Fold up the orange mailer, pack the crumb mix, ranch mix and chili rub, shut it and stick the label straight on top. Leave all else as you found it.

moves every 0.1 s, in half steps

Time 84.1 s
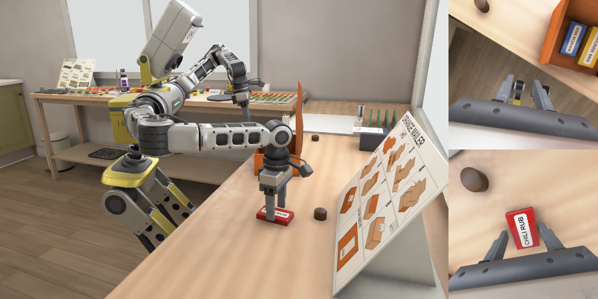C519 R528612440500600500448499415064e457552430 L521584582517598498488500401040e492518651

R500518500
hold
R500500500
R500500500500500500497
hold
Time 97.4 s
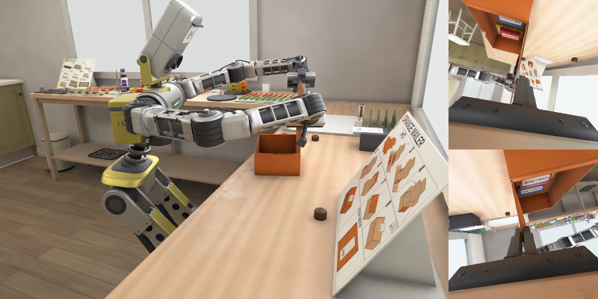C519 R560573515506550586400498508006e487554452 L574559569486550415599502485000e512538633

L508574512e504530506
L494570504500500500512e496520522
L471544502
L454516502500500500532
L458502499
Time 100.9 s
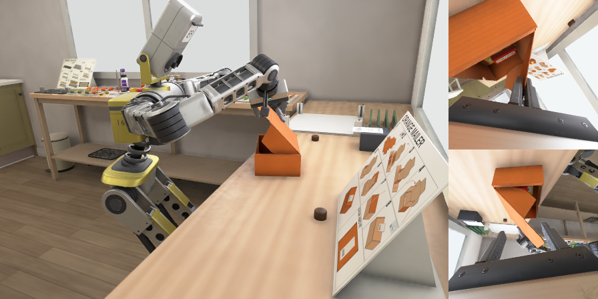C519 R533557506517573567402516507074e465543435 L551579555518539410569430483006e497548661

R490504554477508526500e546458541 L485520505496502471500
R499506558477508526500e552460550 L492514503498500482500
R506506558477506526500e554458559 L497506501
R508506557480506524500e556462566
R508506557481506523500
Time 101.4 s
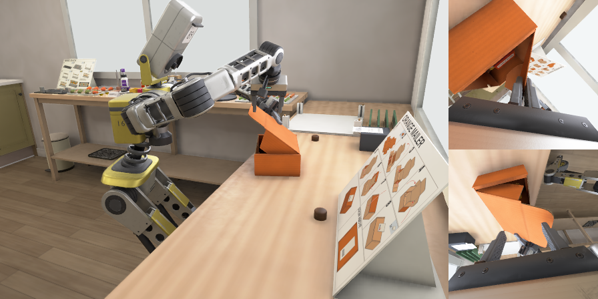C519 R533559521501587549401494513074e480532450 L549582555523534409558420485006e495552663

R509508566486504514500
R510508570493502506500
R507506550
R506504524
R503502508
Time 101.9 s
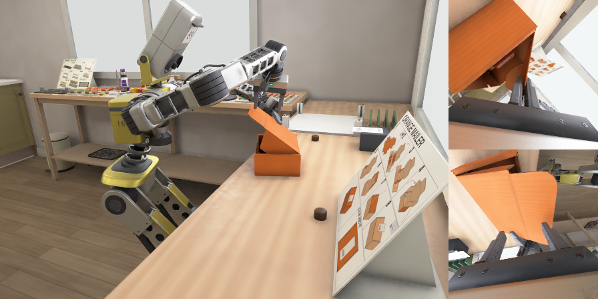C519 R535560535495590543402488515074e488529462 L549582555523534409558420485006e495552663

hold
hold
hold
R496524500
R490548503
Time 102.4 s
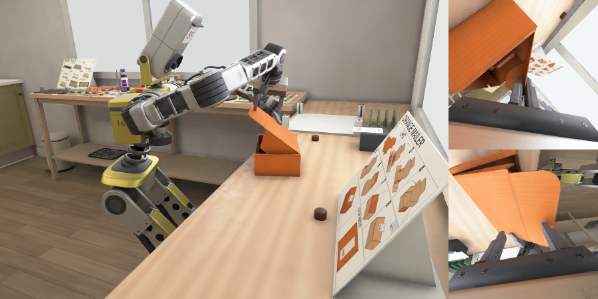C519 R534564536496590543402488515074e488530462 L549582555523534409558420484006e495552663

R489554500
R491550501
R498548499
R503544499499500497492
R507534498496500481500
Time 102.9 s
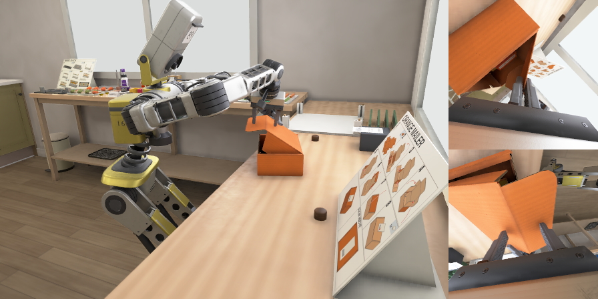C519 R533575536496590543402489515067e488535458 L549583555524535410558420484006e495551663

R510524497494500466491e481490478
R510516497494500459500
R510516497493500461491
R511516498493500461500
R511514498493500463490
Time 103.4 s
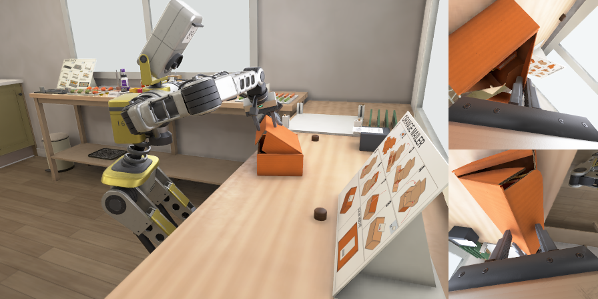C519 R535578536529588539404525515042e483533453 L549582555524535410558420484006e495551663

R514512497493500463491 L498496499497502501500
R510514497495500464497 L498498499499502497500
R505520498496500466500 L494504500497502490500
R498528499494500470500 L487512499495502481500
R493534502494500472500e499504497 L485516501494504476500
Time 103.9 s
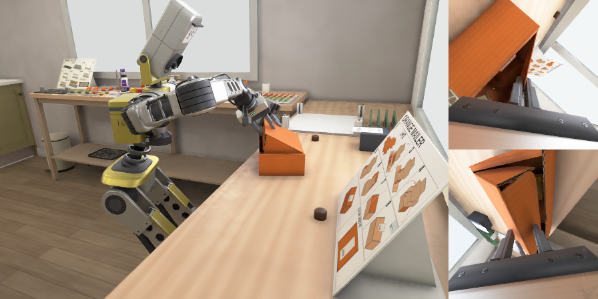C519 R535582536554577535416554512039e480533450 L548584556528531409548413486006e494554664

R491534501495500474503 L483518500495504474500
R494526500498500484500 L487512499496504483500
R498514499 L492504499498504495524
R500510500 L494500500499504502500
R497510501500502504509 L493502506500502506516
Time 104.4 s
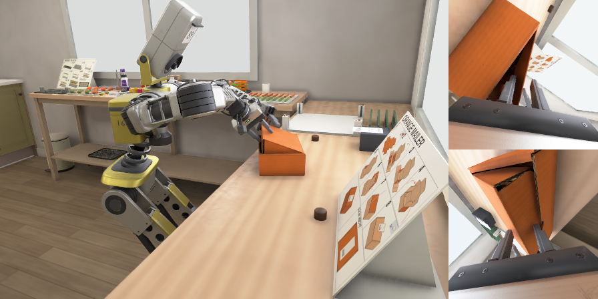C519 R533586536561572534422561512052e480534449 L546586556530526408539409487040e491561666

R493510502502500511500 L489500528500500504500
R491510501504500519504 L481494555e455496534
R489506500503500527500 L473488575e433492547
R489504502504500536515 L472484579e428496543
R484508502505500538500 L483490551
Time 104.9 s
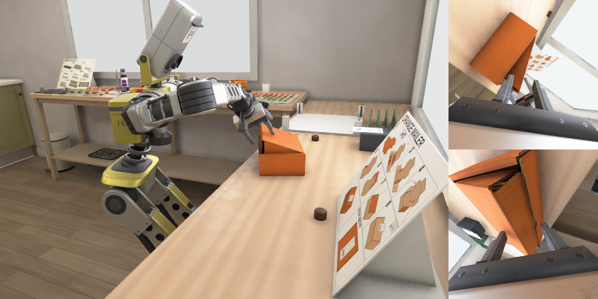C519 R531588536546581536411544513072e480533450 L541584571530526408540409487040e478559675

R480514503505500536508
R480518503505500536500
R484516502504500534500
R489518502504500523500
R493524502502500511500 L500500500
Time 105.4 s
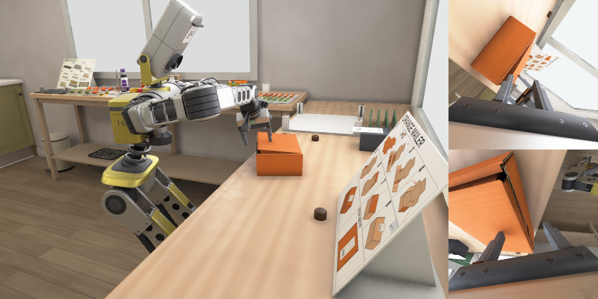C519 R526592537520590540402515515080e483537451 L540584573529526408540409487040e476560676

R496526500
R497522501
R500512500
R500508500
hold
hold
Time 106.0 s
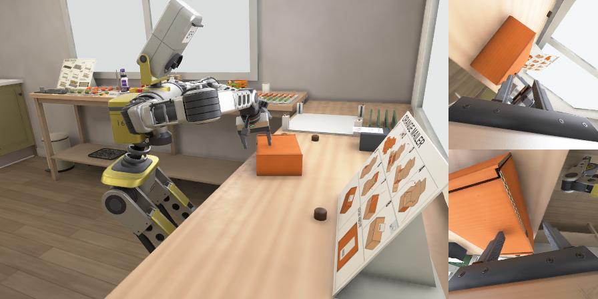C519 R526595537520590540402515515080e483538451 L540584573529526408540409487040e476559676

R486476491497498503500e490478498 L531498520508488501500
R474448479490494503500 L560496538515474501500
R471446463481490499500 L570492546517468500500
R472470449475486499500 L570494546517468500520
R476486439471482497500 L573494545517468500500
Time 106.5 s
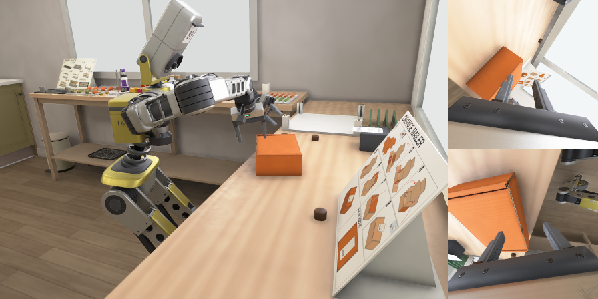C519 R520586529517594529401516506080e479532449 L554583582548537420544411485041e477553676

R477492438469482497500 L571494544517468500500e515452489
R477494438469482497500 L570492546517468500500e519450484
R477494436471482497500 L569492548517468500500
R479494436471482497500 L569494548517468500500
R480496441471476497500 L570494546517468500500
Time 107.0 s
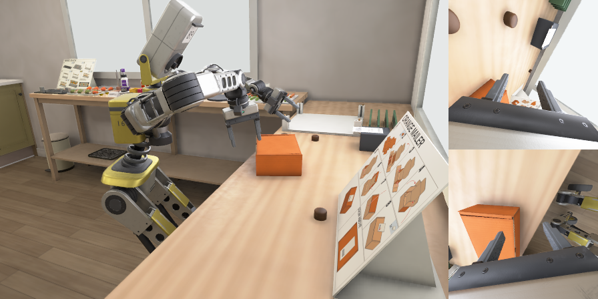C519 R514584512517598505403518483080e472528445 L573581594568548444548414484060e482542672

R488498465475446499500e489494496 L570494546515468499500
R496500488478414500500 L570492546515468499500
R500500500480398503500 L570492546517468500500e536480467
R500500500480394503500 L570494546517468500500e538478461
R500500500482392502500 L568494545517468500500
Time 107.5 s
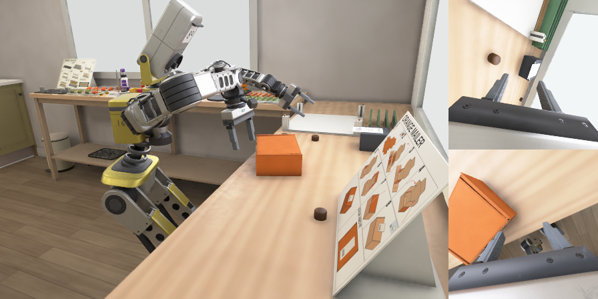C519 R512584507517598497443508418080e471529444 L593579607580554475553416486060e492537663

R500500500484400502500 L568494545517470500500
R500500500489438502500 L569494544517470500500
L565496542517470500500
L539496526511482500500
hold
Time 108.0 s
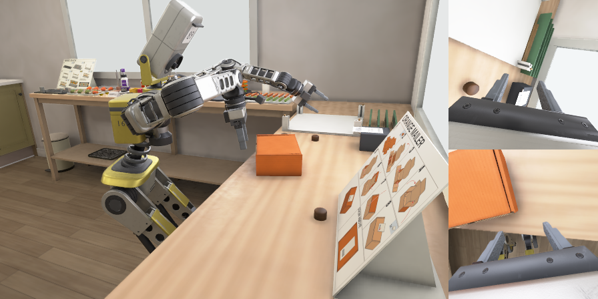C519 R512584507517598498488500401080e472531443 L609577617583556503556418488060e502535651

hold
hold
hold
hold
B500500495
B502500481
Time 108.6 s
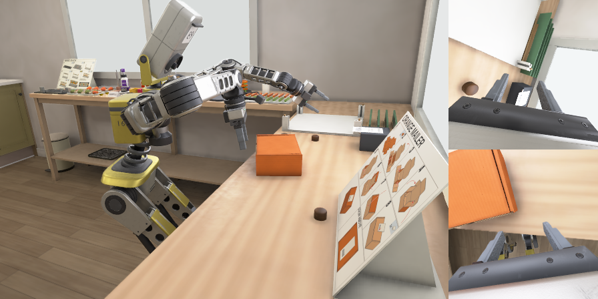C519 R512584506517598497486500401080e471531443 L610577616583556503556418487060e502535650

L501500496 B504500463
B505500450
R499500497 L501500496 B505500446
B505500451
R500500500 B504500464
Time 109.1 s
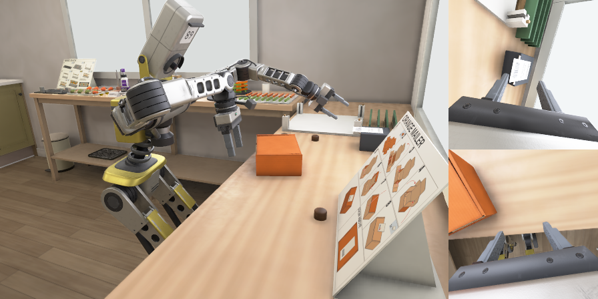C519 R504584491517598494469500405080e453531436 L620577580582556488553418477060e520535635

B502500482
R501500503 L499500504
Re499492502 L500500506
hold
hold
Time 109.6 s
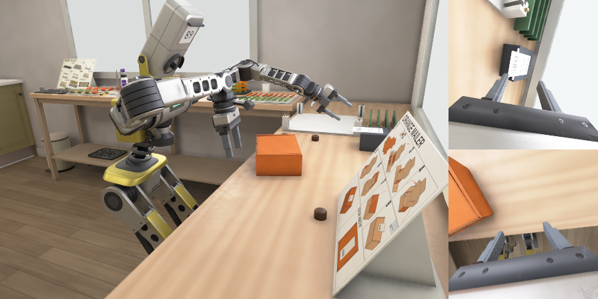C519 R503584490516598494467500406080e450530435 L621577577582556487552418476060e523535632

R500500500
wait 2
L518530509495504502500
L535558515492508503500
L545558511
L545540496
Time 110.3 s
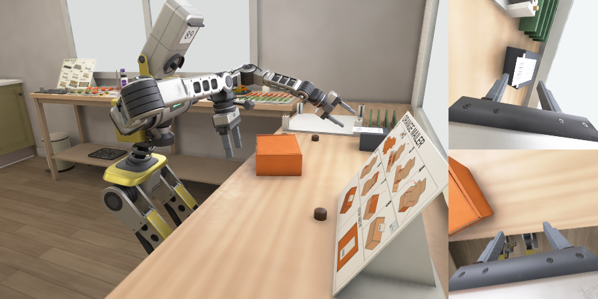C519 R503584490516598494467500406080e450530435 L628587579580557482553418477060e525541630

L540528490
L533524491
L523516496498500499500
L513508499
L507502498500500500500
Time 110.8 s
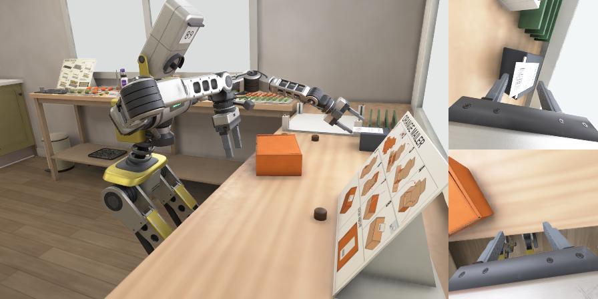C519 R503584490516598494467500406080e450530435 L635592578580557481553418478060e529547621

hold
hold
L499500502500500500464
hold
L500500500
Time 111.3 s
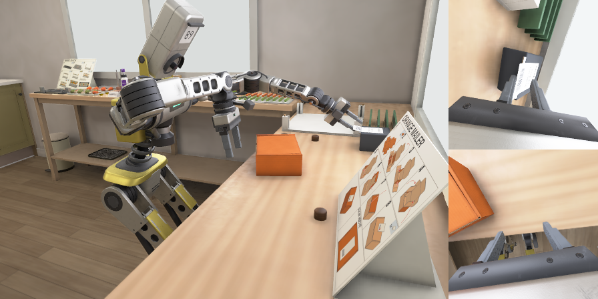C519 R503584490516598494467500406080e450530435 L636592577580557481553418478024e529547620

hold
L500500500500500500476
hold
hold
hold
L500500500
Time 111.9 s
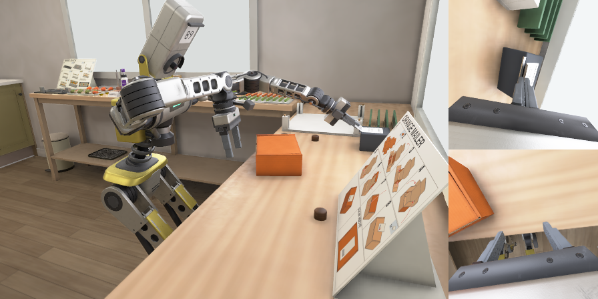C519 R503584490516598494467500406080e450530435 L636592577580557481553418478000e529547620

L500496500
L497486501
L492462503
L488438504
L485418505
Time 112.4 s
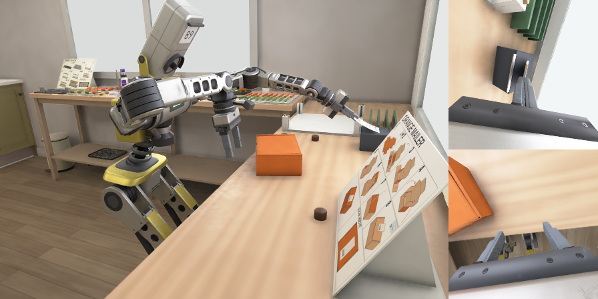C519 R503584490516598494467500406080e450530435 L634582578580557481553418478000e528543623

L483414506
L489444506
L497480501
hold
hold
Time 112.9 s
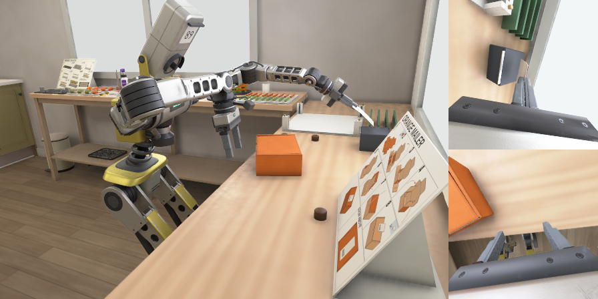C519 R503584490516598494467500406080e450530435 L632572579580557481553418478000e526538626

R518500505506514502460 L463502479500496500500e489476513
R533498508510528506460 L425504461500492500500
R539498511512534507463 L411502453500492500500
R541498511512534507500 L413504454500492500500
R541500511514534508500 L413504454500490500500
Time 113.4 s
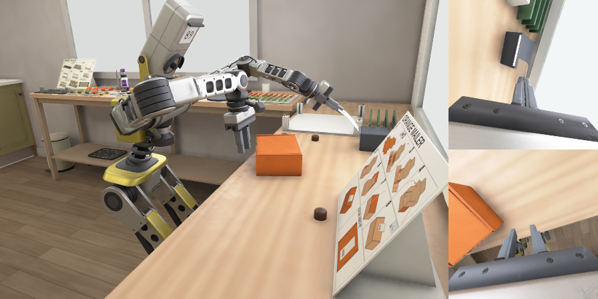C519 R512584492510600501443506418028e456530439 L612573568581557487554418481000e522531630

R539500511514534508500 L412504451500490500500
R539498511512534507500 L412504451500492500500
R539498511512534507500 L412502451499492502500
R539498511512534507500 L413502452499492502500e500476472
R539500511512534507500 L413504452500492500500e502474462
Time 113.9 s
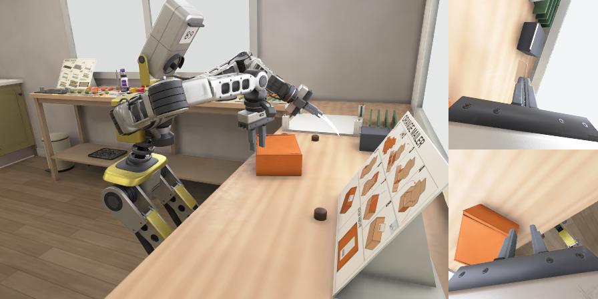C519 R523583495504599511419510442028e464531443 L588574555582557493555418486000e521526627

R541498511513534505500 L413504454500492500500
R541498511513534505500 L413504454502492501500
R539498511512534507500e521500519 L413504452502490501500
R539500511512534507500 L412504451500490500500
R541498511512534507500 L413504454500492500500
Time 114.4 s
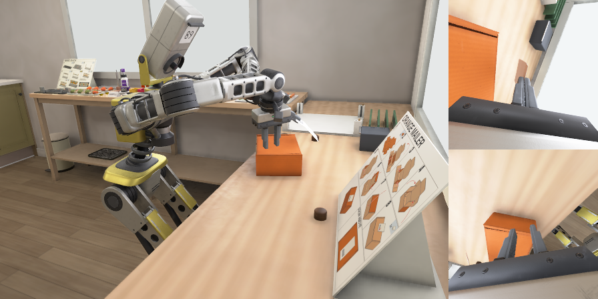C519 R534583498503598521404509473028e470532448 L563575543583556500556418490000e522521612

R540498509512534507500 L413504454499492502500
R539498511512534507500 L413504452499492502500
R539500511513534505500 L418504456500492500500e487486422
R537498510513532505500 L450502474
R533498508510528506500 L485500490
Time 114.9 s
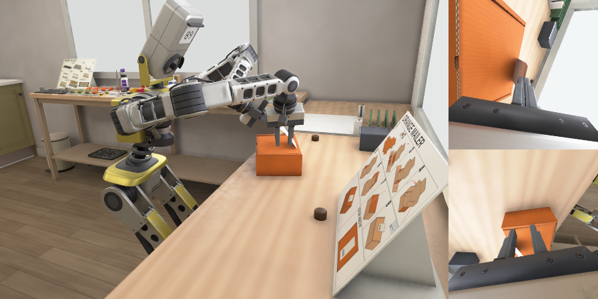C519 R544582500505595532400504505028e475535453 L544575533582556505557418494000e520518594

R523500507507518505500
R511500504504508501500
hold
R500500500
hold
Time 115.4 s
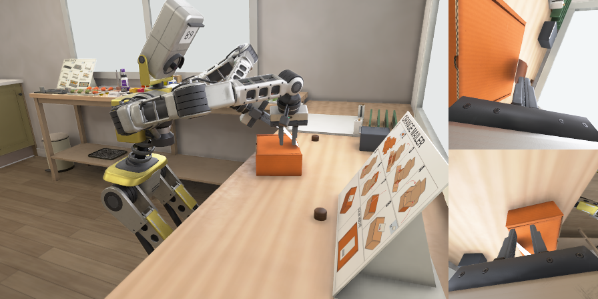C519 R547582501506594534401502511028e477536455 L545576533582557505557418494000e520518594

hold
L482512502
R500500506 L467526502
R502502535 L465536502
R507502567 L469540503
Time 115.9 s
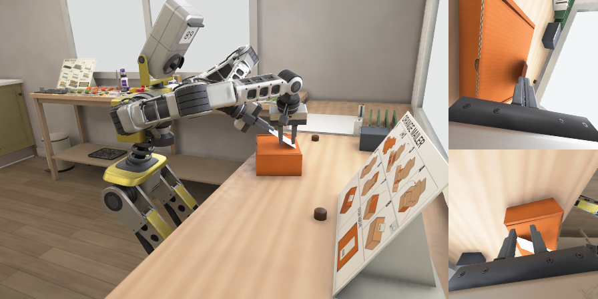C519 R547583506506594534401502511028e478536456 L539582533582556505557418494000e520519591

R507504582 L475540503
R507504582e522492543 L482538502
R506504579e523490547 L489534502
R507508578 L493526502
R504526562 L496518500
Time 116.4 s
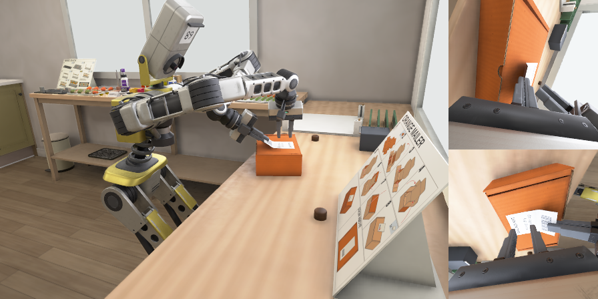C519 R549585528506594534401502510028e485534469 L535590534582556505557418494000e522524586

R503546542 L498510499
R500550522 L500506500
R500540506
R500526500
R498518499 L503498499500500500513
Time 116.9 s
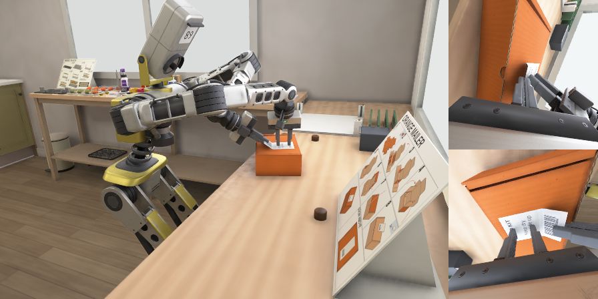C519 R549593532506594534401503511028e487539471 L535591534582556505557418494000e522525585

L503496499
L501494498
L496492500
L487488501
L473478503e484470492
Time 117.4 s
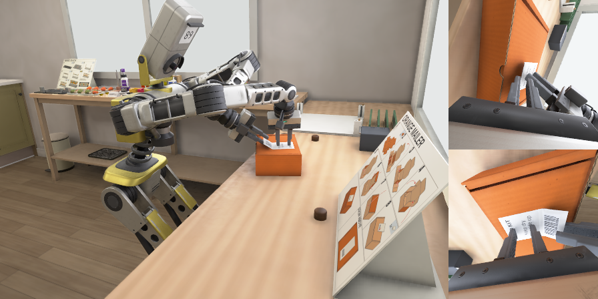C519 R549593532507594534401503511028e487539471 L533589534582556505557418494013e521524585

L469474509501500503500e475454497
L484478541498504512500e492462555
L509484576494506521527e510480624
R498502499 L522488594492508527500e508496664
R489488500 L522490594492510527500e493510675
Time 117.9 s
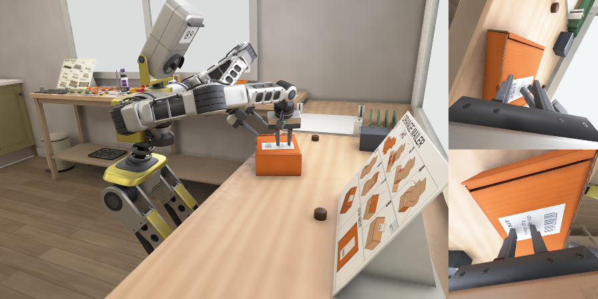C519 R549593532506594534401502511028e487538471 L532584550572569498569428494040e520517607

R460480504 L520490593493510525500
R436482505 L518488593493508525500
R450506502 L518488593493508525500
R478526502 L520488593493508525500
R495528502 L522490594494508526500
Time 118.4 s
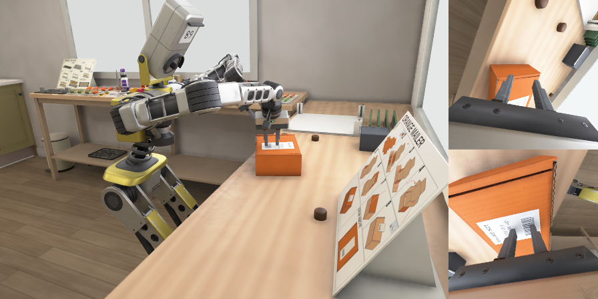C519 R539594533506594534401503511028e484535465 L538581576553584486583446492040e507530652

R500520500500500500500 L518490586493508523500
L512494554496506516500
L505500519
R498500499
R498484499
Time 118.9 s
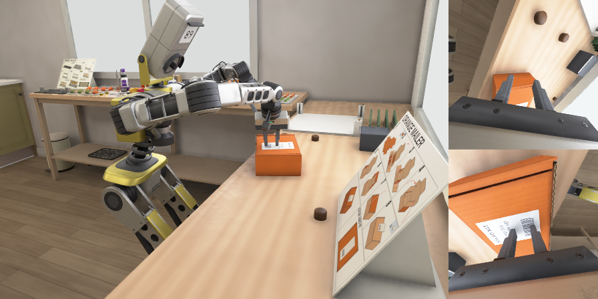C519 R538593533506594534401502511028e483536464 L540580585544588482588453490040e497540664

R500480500
hold
hold
hold
R493476478500500500512
R483458455
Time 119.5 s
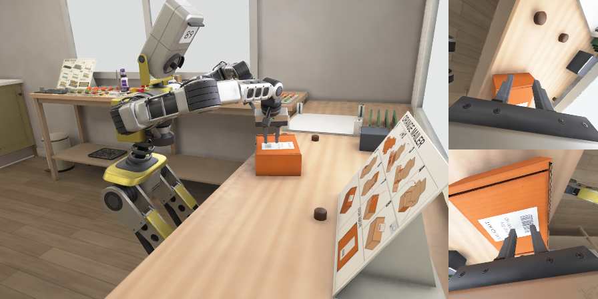C519 R538589531506594534401502511039e482534463 L540580585545588483588453490040e498540664

R475462437
R470478427e453488444
R468486421e449494442
R466488421e448496446
R469488424e452502452
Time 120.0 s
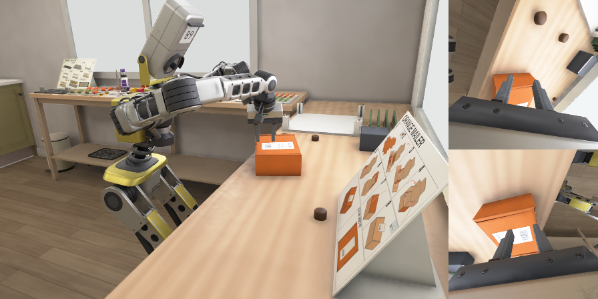C519 R530582512506594534401503511040e469531448 L540580585545588483588453490040e498540664

R474490434e457504460
R482494457
R491496479
R498498493
hold
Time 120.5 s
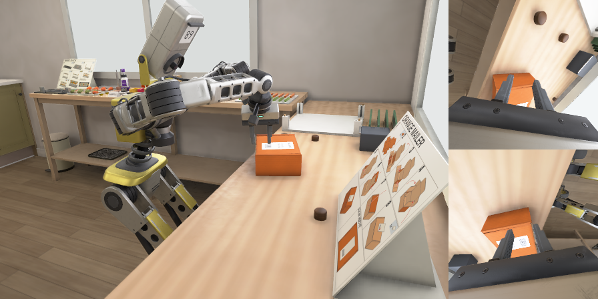C519 R525581501506594534401503511040e462532442 L540579585545588483588453490040e498540664

hold
hold
hold
hold
hold
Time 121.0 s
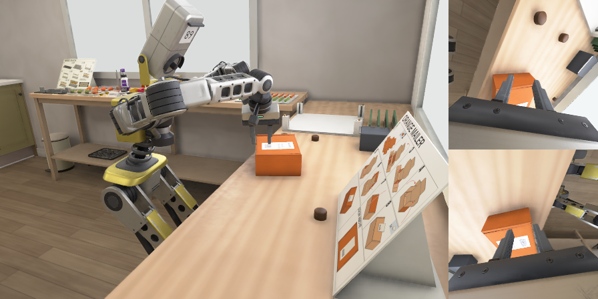C519 R526581501506594534401502511040e463532442 L540580585545588483588453490040e498540664

hold
hold
hold
hold
hold
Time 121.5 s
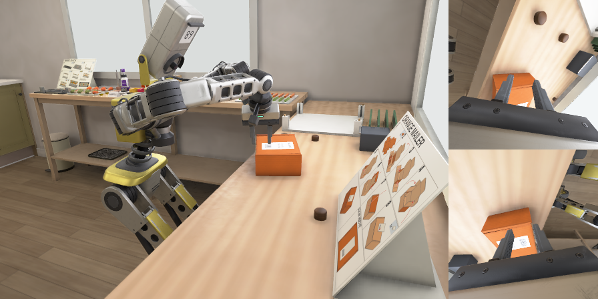C519 R526581501506594534401502511040e463532442 L540580585545588483588453490040e498540664

done
